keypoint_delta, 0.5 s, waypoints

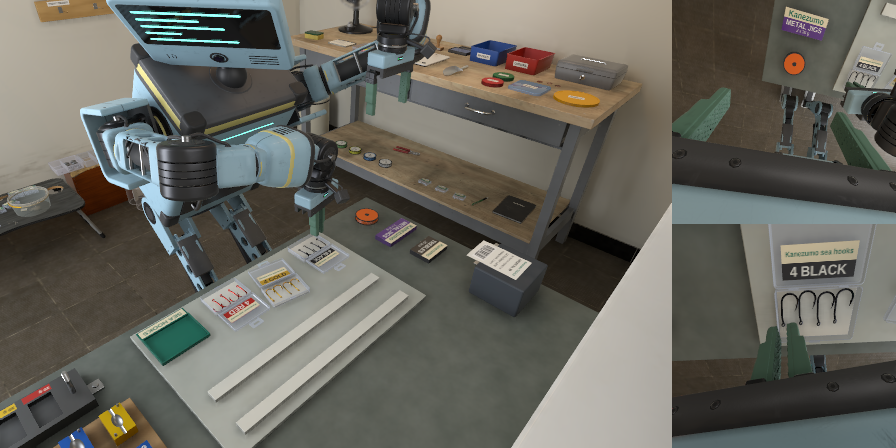R -32 642 893, 0 100 1, -56 0 -83, 9. L 128 370 1025, 0 100 0, -69 0 -72, 110. Base. Camera 687, 1 57 82, 100 -2 0

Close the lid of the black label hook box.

R556494429457483583404482523 L500500500 B500500500
